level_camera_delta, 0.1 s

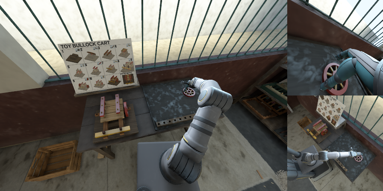R 380 610 616, -14 98 17, 51 -8 86, 81, tips 13 -10 103, 18 89 104, 4 90 106. Base. Camera 1448, 0 76 65, 100 0 0

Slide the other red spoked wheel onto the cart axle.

R543515509489506486500t499499500i500500500m500500500
